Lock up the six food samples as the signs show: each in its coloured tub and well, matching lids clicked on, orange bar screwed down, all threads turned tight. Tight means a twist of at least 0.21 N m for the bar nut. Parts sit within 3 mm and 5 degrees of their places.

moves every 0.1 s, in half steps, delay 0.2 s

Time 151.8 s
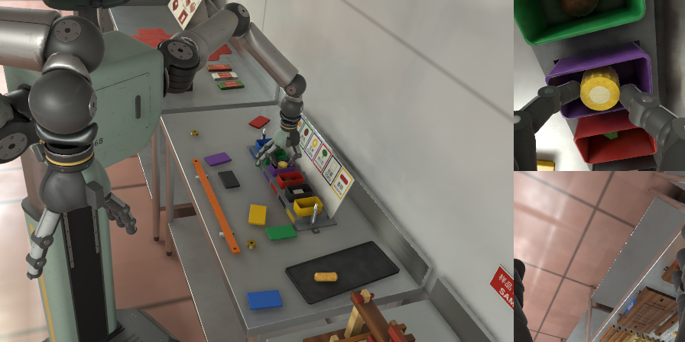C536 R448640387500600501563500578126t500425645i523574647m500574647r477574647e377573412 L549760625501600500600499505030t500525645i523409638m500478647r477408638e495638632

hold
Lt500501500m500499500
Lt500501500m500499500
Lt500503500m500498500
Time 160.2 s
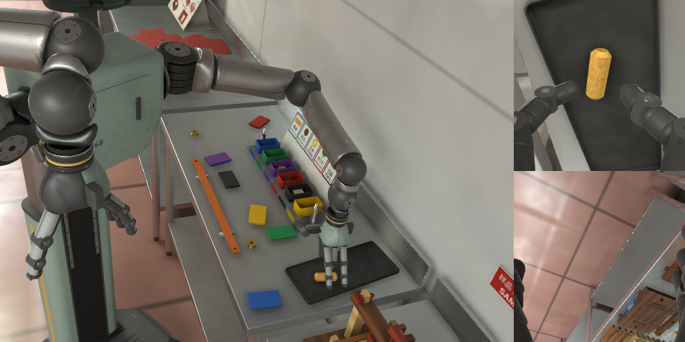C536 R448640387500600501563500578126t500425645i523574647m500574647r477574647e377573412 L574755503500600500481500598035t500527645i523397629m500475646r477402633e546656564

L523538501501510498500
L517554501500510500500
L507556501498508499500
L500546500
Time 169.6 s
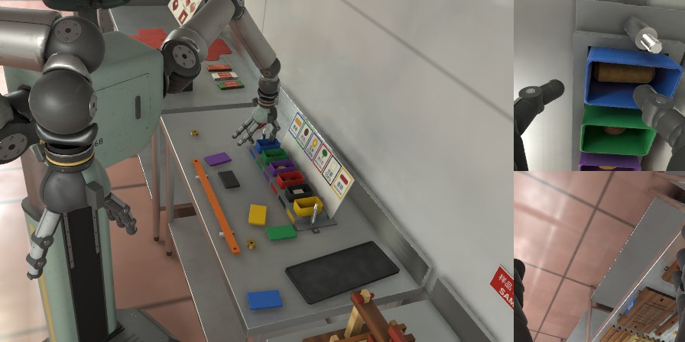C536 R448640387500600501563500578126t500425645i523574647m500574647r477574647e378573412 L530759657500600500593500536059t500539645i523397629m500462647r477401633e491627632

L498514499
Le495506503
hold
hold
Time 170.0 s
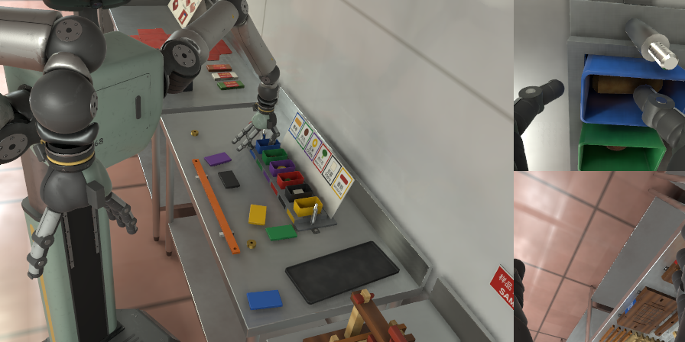C536 R448640387500600501563500578126t500425645i523574647m500574647r477574647e377573412 L530764657500600500593500536059t500539645i523397629m500462647r477401633e492630632

L496502502
L496506502
L491506498t500501499
L488504495
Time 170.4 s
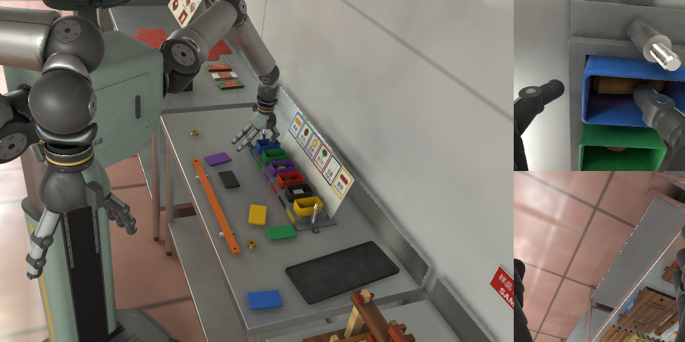C536 R448640387500600501563500578126t500425645i523574647m500574647r477574647e377573412 L530764657501600500593499536060t500539645i523397629m500462647r477401633e491630632

L485502496
L485500496t500499500
L484500494
L485500496
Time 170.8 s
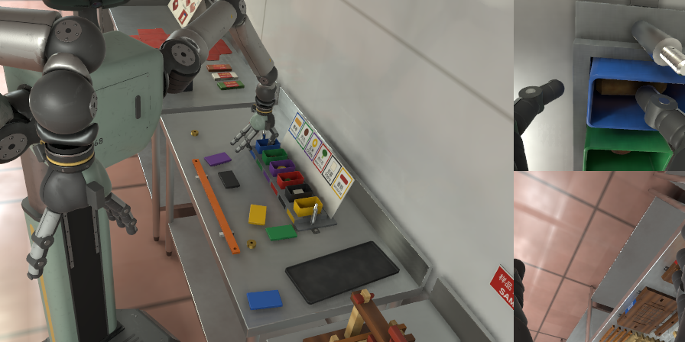C536 R448640387500600501563500578126t500425645i523574647m500574647r477574647e377573412 L529765657501600500593499536061t500541644i523397629m500462647r477401633e490630633

L490500497t500498500
hold
L496492499
L496482499t500497501
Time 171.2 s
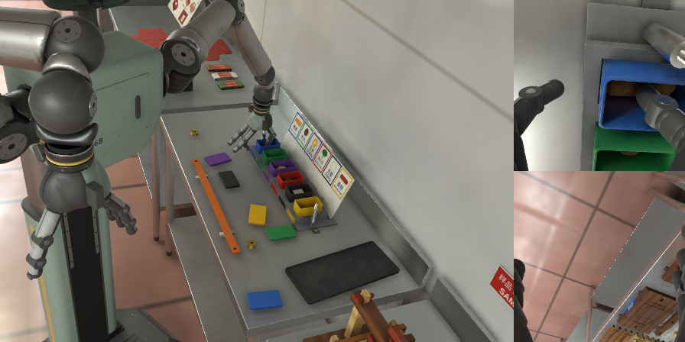C536 R448640387500600501563500578126t500425645i523574647m500574647r477574647e378573412 L527765656501600500593499536062t500541644i523397629m500462647r477401633e490629633

L498464499t500499501
L497452500
L496464499
hold
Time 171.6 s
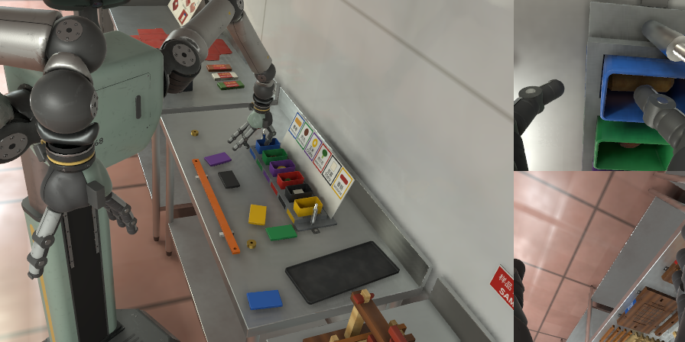C536 R448640387500600500563500578126t500425645i523574647m500574647r477574647e377573412 L527760656500600500593499536060t500539645i523397629m500462647r477401633e487624633

hold
hold
hold
L493498499
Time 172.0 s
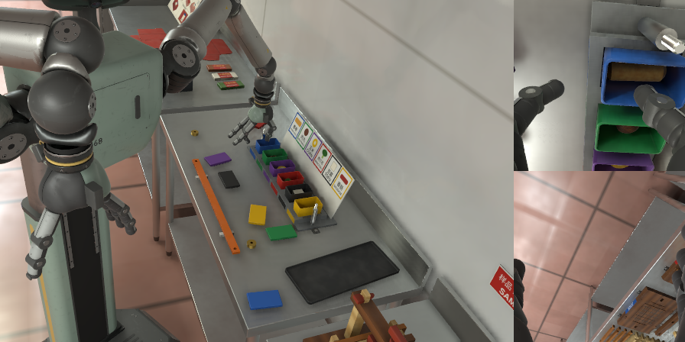C536 R448640387500600501563500578126t500425645i523574647m500574647r477574647e378573412 L526757656500600500593500536060t500539645i523397629m500462647r477401633e487623633

L487500497
L490514497
L496528499
L499532502
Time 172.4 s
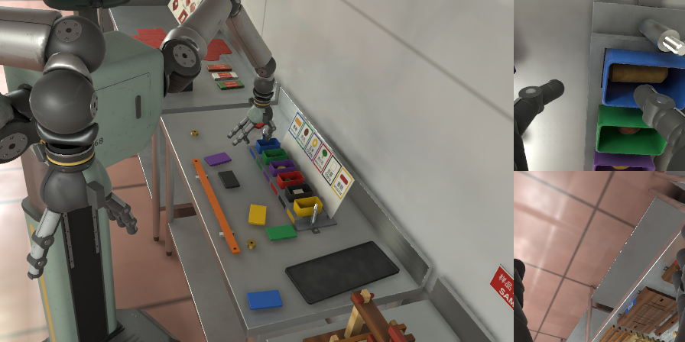C536 R448640387500600501563500578126t500425645i523574647m500574647r477574647e377573412 L525758656500600500593500536060t500539645i523397629m500462647r477401633e486624633

L499526502
L497514500
L498502499500500500500
L496498499
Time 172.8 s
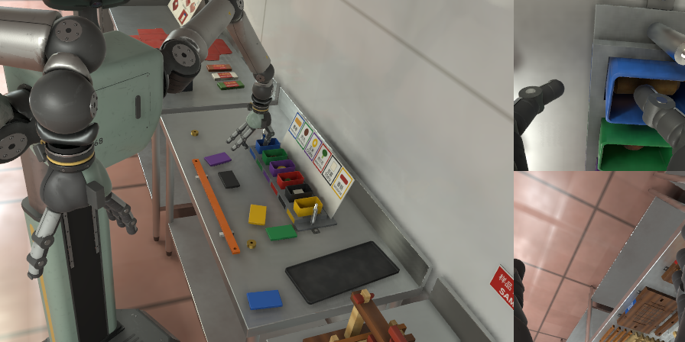C536 R448640387500600501563500578126t500425645i523574647m500574647r477574647e378573412 L526764656500600500593500536060t500539645i523397629m500462647r477401633e489628633

hold
L497500500t500500499
L497504500
L497506500
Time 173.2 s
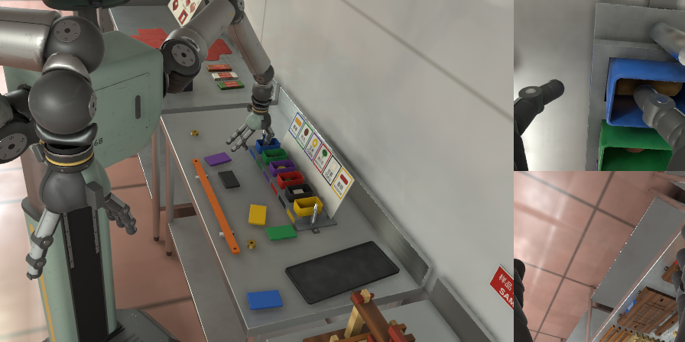C536 R448640387500600501563500578126t500425645i523574647m500574647r477574647e377573412 L525764655500600500593500536060t500540645i523397629m500462647r477401633e489628633

L499504502t500501500
L500502503
L503502503
L504502501
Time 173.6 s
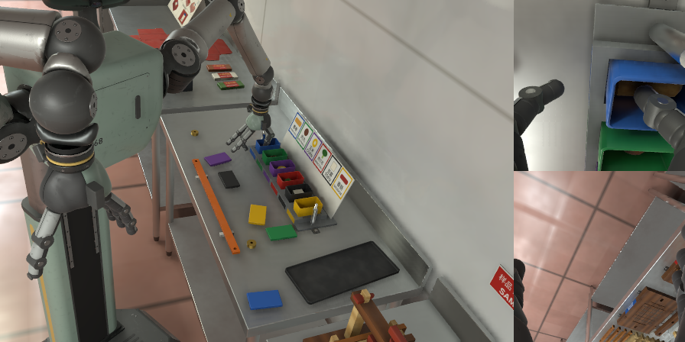C536 R448640387500600501563500578126t500425645i523574647m500574647r477574647e378573412 L525765656500600500593500536060t500539644i523397629m500462647r477401633e490629633

L504500501
L504500501
hold
Lt500501501
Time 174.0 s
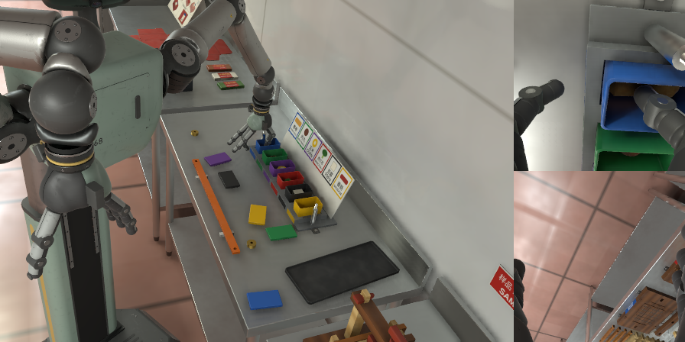C536 R448640387500600501563500578126t500425645i523574647m500574647r477574647e378573412 L527765656500600500593500536060t500539644i523397629m500462647r477401633e491629633

L498492499
L498482499
L497464500e479480503
L496452499
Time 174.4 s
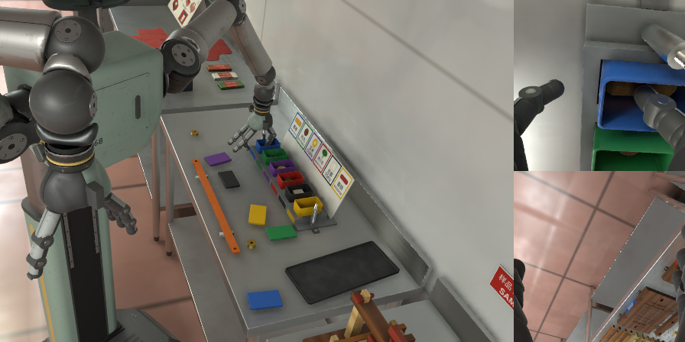C536 R448640387500600501563500578126t500425645i523574647m500574647r477574647e378573412 L527764656500600500593500536060t500540645i523397629m500462647r477401633e490628633

L496464499
hold
Lt500499500
hold
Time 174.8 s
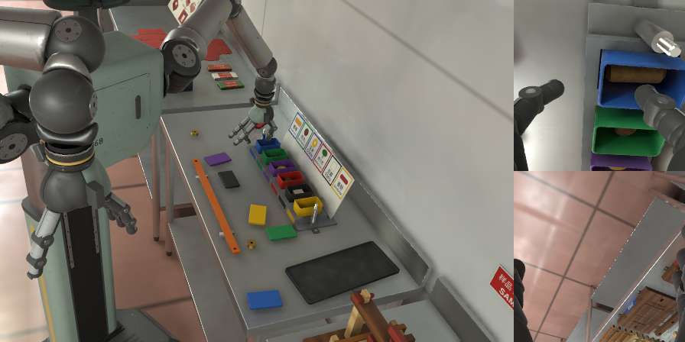C536 R448640387500600501563500578126t500425645i523574647m500574647r477574647e377573412 L527757656500600500593500536061t500540645i523397629m500462647r477401633e486624633

hold
hold
L497480500
L497462500
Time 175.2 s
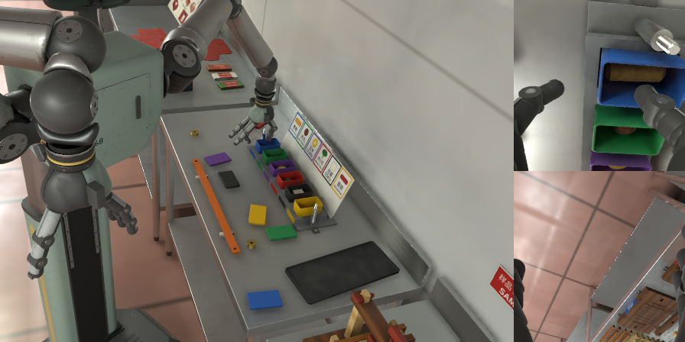C536 R448640387500600501563500578126t500425645i523574647m500574647r477574647e378573412 L527757656500600500593500536060t500540645i523397629m500462647r477401633e487624633

L497452500
L498454499
L497470500
hold
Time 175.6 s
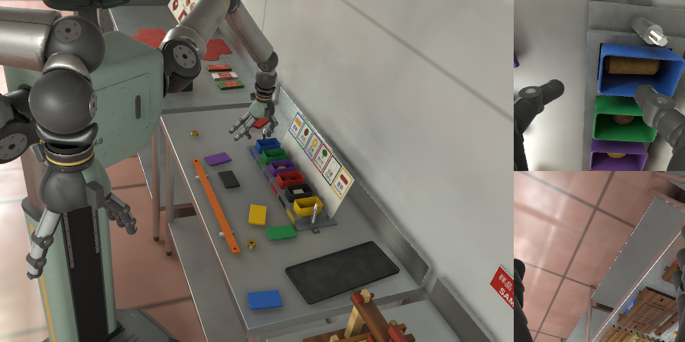C536 R448640387500600501563500578126t500425645i523574647m500574647r477574647e377573412 L527749657500600500593500536060t500540645i523397629m500462647r477401633e483618632

hold
hold
Lr500498498
Lt500505501i500504503m500495501r500501501
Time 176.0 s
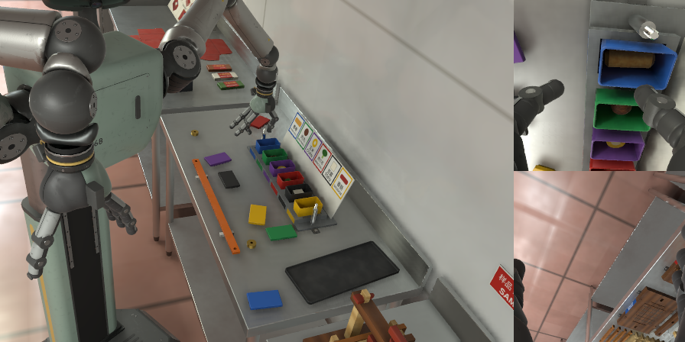C536 R448640387500600500563500578126t500425645i523574647m500574647r477574647e378573412 L527747657500600500593500536060t500540645i523397629m500462647r477401633e483617632

Lt500517503i500513510m500484503r500508506
Lt500526502i500522514m500476502r500516510
Lt500530499i500524513m500470498r500521511
Lt500521498i500518509m500478497r500517508
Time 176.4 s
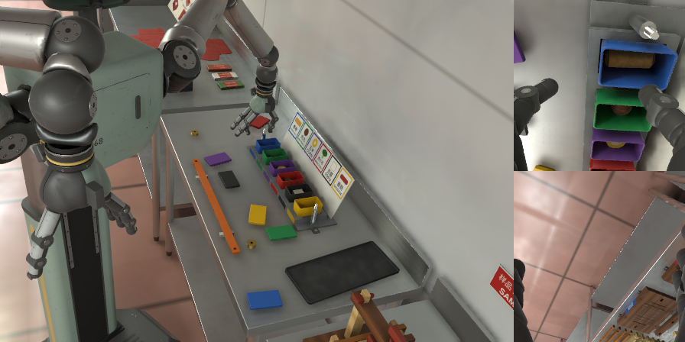C536 R448640387500600501563500578126t500425645i523574647m500574647r477574647e377573412 L527747656500600500593500536087t500553648i523408638m500448650r477409638e483617632

Lt500513497
Lt500507498
hold
L494498495500496500500t500500499i500503500m500501500r500503500
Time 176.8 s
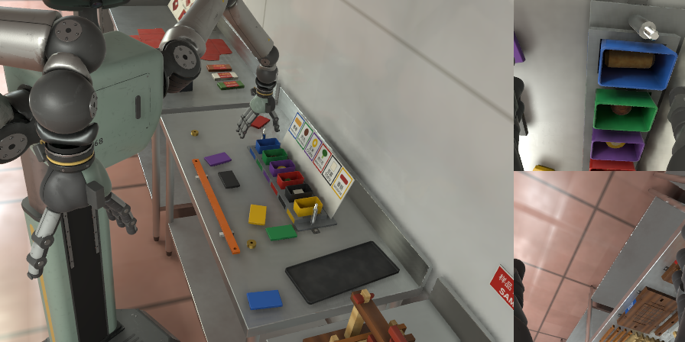C536 R448640387500600501563500578126t500425645i523574647m500574647r477574647e377573412 L527747656500600500593500536126t500573646i523426646m500427647r477425646e483617632

L481504473500480500500t500495499i500506500m500505500r500506500
L467508449500464500500t500492500i500508500m500508500r500509500
L459510437500448500500t500490500i500510500m500510500r500510500e457502511
L457510433500436500500t500491500i500505500m500509500r500505500
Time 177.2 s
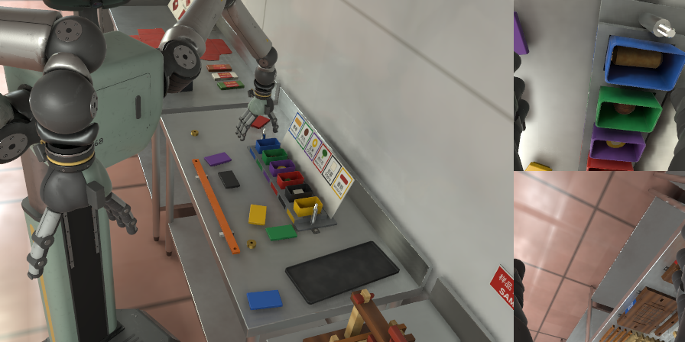C536 R448640387500600501563500578126t500425645i523574647m500574647r477574647e377573412 L522749649500600500585500553118t500569645i523433647m500433647r477433647e480617633

L461510438500434500500i500505500m500504500r500505500
L462510442500434500500t500500499i500503500m500503500r500504500
L464510444500432500500t500501500i500503500
L465508445500432500500t500499500e467516509
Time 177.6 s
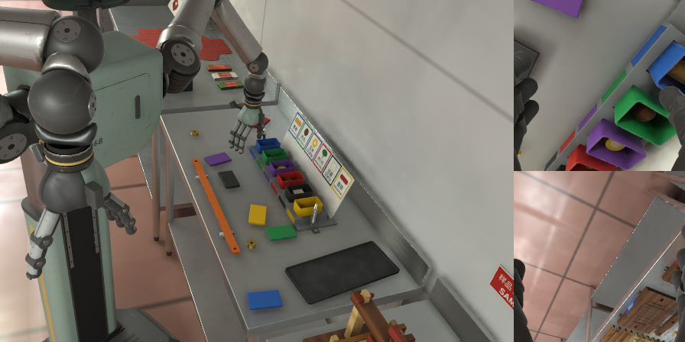C536 R448640387500600501563500578126t500425645i523574647m500574647r477574647e378573412 L515751637500600500554500584105t500562645i523439647m500439647r477439647e471618635

L463508445498432499500i500502500r500502500e468518507
L461510444498434499500t500491502i500505501m500504501r500505501e471518507
L459510440499434502500t500498500i500501500m500501500r500499500e476520506
L460510435499436502500t500495500i500502500m500502500r500502500
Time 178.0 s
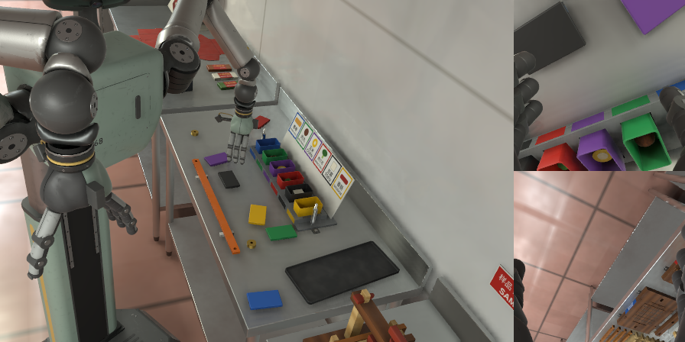C536 R448640387500600501563500578126t500425645i523574647m500574647r477574647e378573412 L507754623500600500499500600100t500559646i523443647m500442647r477443647e464622637

L461510438500448500500t500502499i500498500m500499499r500498500
L467508449500462500500
L480504470500480500500i500498500r500498500
hold
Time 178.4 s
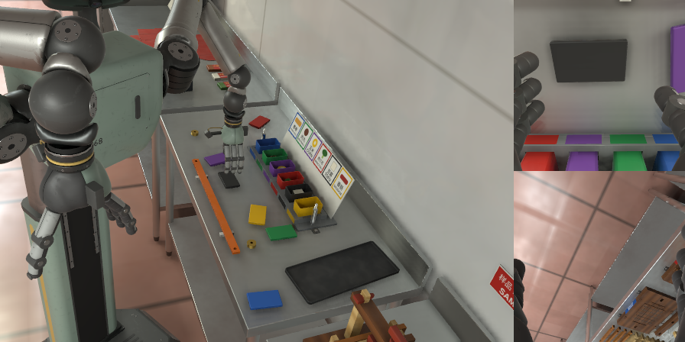C536 R448640387500600501563500578126t500425645i523574647m500574647r477574647e378573412 L500756612500600500467500594100t500559645i523442647m500442647r477442647e461625637

L497500500
hold
L499502502
L507522504
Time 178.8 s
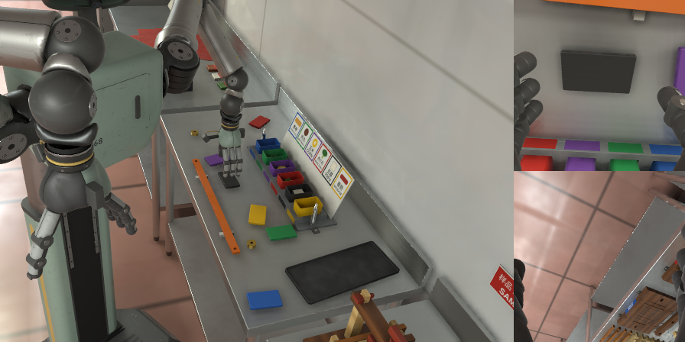C536 R448640387500600501563500578126t500425645i523574647m500574647r477574647e378573412 L499756611500600500464500593102t500561645i523441647m500441647r477441647e461625637

L515542504500498500500e526536506
L513554503e532544506
L509554502e527540505
L502544501e524530502
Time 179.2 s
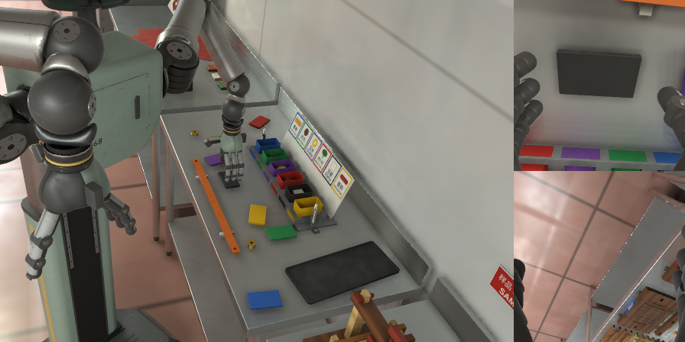C536 R448640387500600501563500578126t500425645i523574647m500574647r477574647e378573412 L502764611500600500463500593102t500561645i523441647m500441647r477441647e466632638

L499534502
L497518500
hold
hold
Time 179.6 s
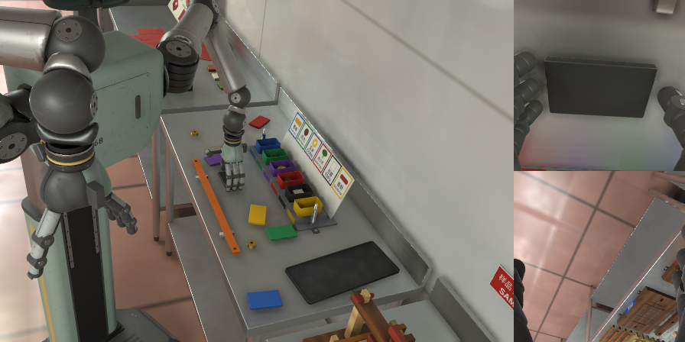C536 R448640387500600501563500578126t500425645i523574647m500574647r477574647e378573412 L502772611499600500463500593102t500561645i523441647m500441647r477441647e471637639

Lt500497500m500502500r500501500
Lt500494500i500504500m500505500r500504500
Lt500491500i500507500m500508500r500508500
Lt500490500i500510500m500511500r500510500
Li500509500m500505500r500504500
Lt500504500i500504500m500499500r500499500
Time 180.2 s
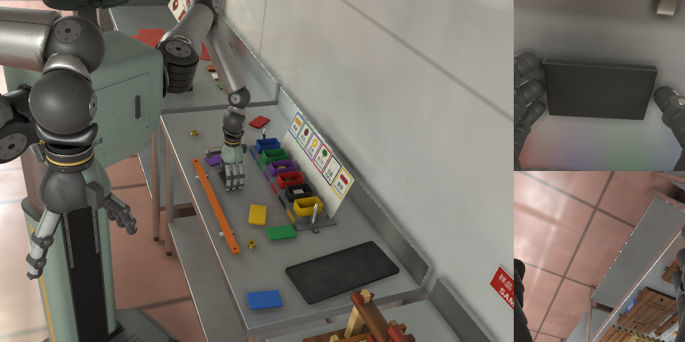C536 R448640387500600501563500578126t500425645i523574647m500574647r477574647e378573412 L502772611500600500463500593090t500555645i523446647m500447647r477446647e471637639

Lt500502500i500499500m500502500r500501500
Lt500496500i500501500m500504500r500504500
Lt500490500i500504500m500507500r500506500
Lt500488500i500507500m500508500r500507500
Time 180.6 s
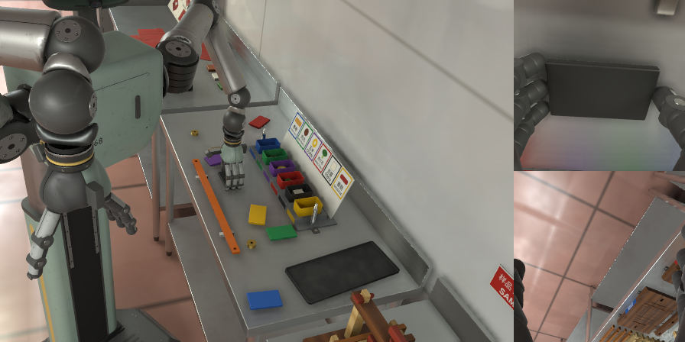C536 R448640387500600501563500578126t500425645i523574647m500574647r477574647e378573412 L502772611500600500463500593086t500554645i523450647m500450646r477450647e471637639

L500494500498502499500t500488500i500507500m500509500r500508500
L512468495498508499500i500507500m500509500r500508500
L529442488500520500500
L558438478502542501500
L585446467500562500500e550492490
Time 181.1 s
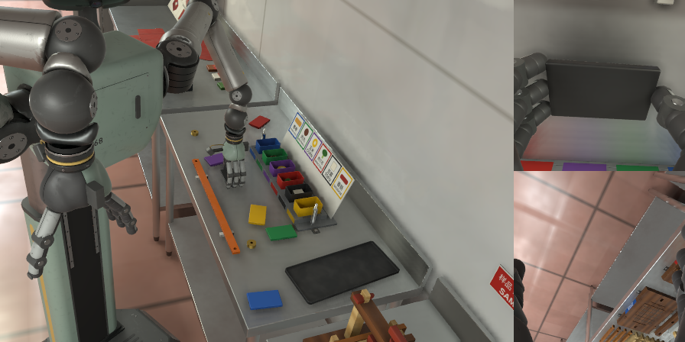C536 R448640387500600500563500578126t500425645i523574647m500574647r477574647e378573412 L506766610500600499470501596085t500554645i523451647m500451646r477451647e471633638

L592460465500570500500e560506488
L592468468500574500500e564508486
L585472470500576500500e563508485
L580474470501574498500e559508482
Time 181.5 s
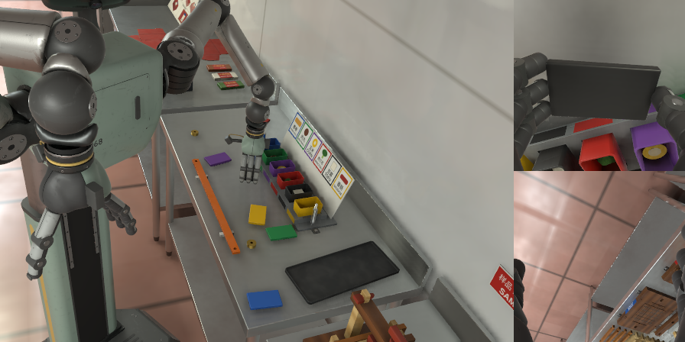C536 R448640387500600501563500578126t500425645i523574647m500574647r477574647e378573412 L525756603500600500521500598085t500554645i523451647m500451646r477451647e483632636

L580474470501572498500e558512481
L584474469500574500500e561518478
L589474468500572500500e559522476
L594476466501566498500
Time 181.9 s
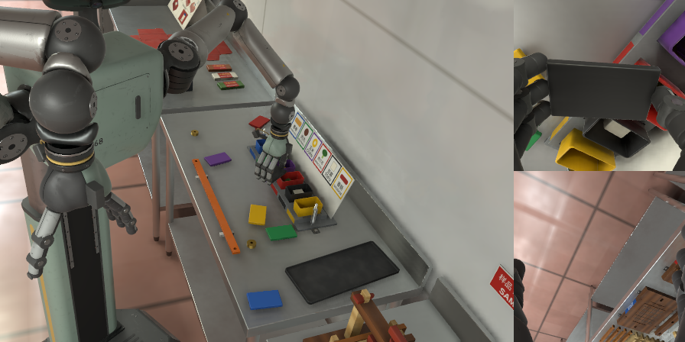C536 R448640387500600500563500578126t500425645i523574647m500574647r477574647e377573412 L543751597500600500570500571085t500554645i523451647m500451646r477451647e496635631

L578486472501550498500
L561496478500534500500
L533500489500518500500
L507498495500506497500
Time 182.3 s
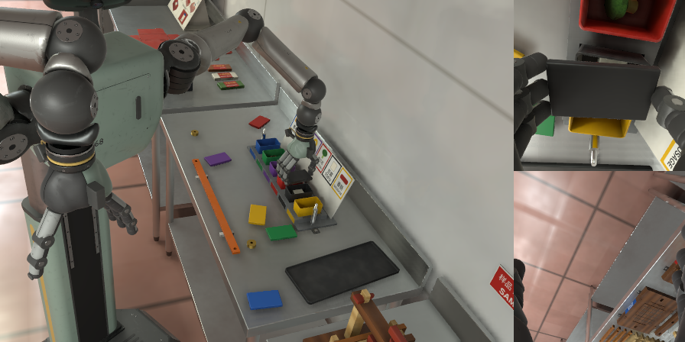C536 R448640387500600501563500578126t500425645i523574647m500574647r477574647e377573412 L562748591500600500592500539085t500554645i523451647m500451646r477451647e508640625

L496498499
hold
L497502500t500485500i500508500m500510500r500509500
L496524502t500474499i500513500m500515500r500514500
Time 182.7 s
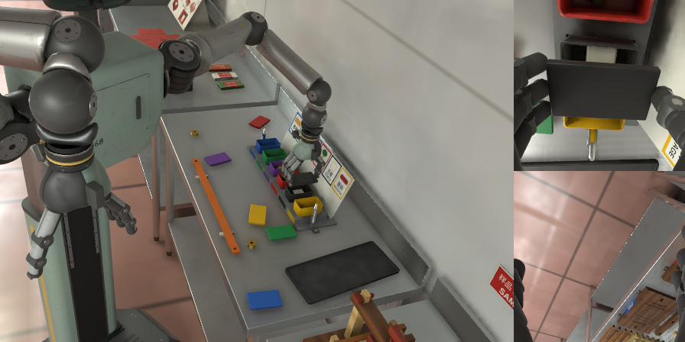C536 R448640387500600500563500578126t500425645i523574647m500574647r477574647e377573412 L563748591501600500593499536085t500554645i523451647m500451646r477451647e508640625

L492544504t500468496i500516499m500519499r500517499
L493544502t500467496i500516499r500517499
L496534502t500466496i500518499m500520499r500519499
L497524500
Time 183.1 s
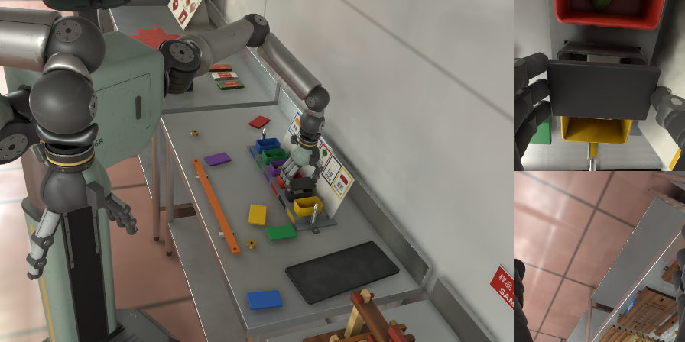C536 R448640387500600501563500578126t500425645i523574647m500574647r477574647e377573412 L562756591500600500593500536084t500553645i523451647m500452646r477452647e511642623

L496520502
L496528502
L497530500
L497530500
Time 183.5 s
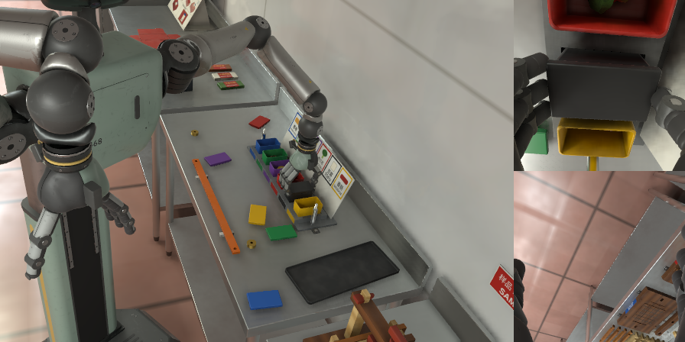C536 R447640387500600501563500578126t500425645i523574647m500574647r477574647e377573412 L562759591501600500593499536084t500554645i523452646m500452646r477452646e512643622

hold
hold
hold
L499510502t500468497i500516499m500518499r500517499
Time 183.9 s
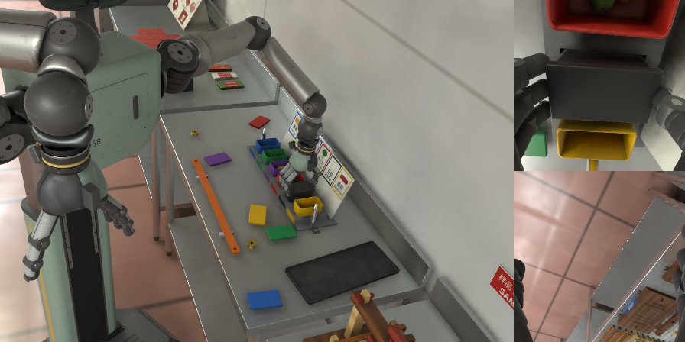C536 R447640386500600501563499578126t500425645i523574647m500574647r477574647e378573412 L562760591501600500593499536084t500554644i523452646m500452646r477452646e512643622

L499498502t500477499i500512500m500513500r500512500
L497498500t500492500i500504500m500504500r500504500
L497498500t500501500i500500501m500500501r500499500
Li500499500m500499500
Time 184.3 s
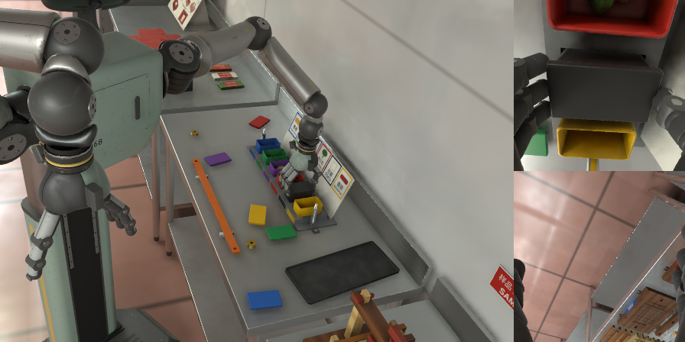C536 R448640387499600501563500578126t500425645i523574647m500574647r477574647e378573412 L562759591500600500593500536085t500554644i523452646m500452646r477452646e512643622

hold
Lt500501500i500499500m500499500r500499500
Lt500502500i500497500m500497500r500497500
Lt500505500i500494500m500494500r500493500
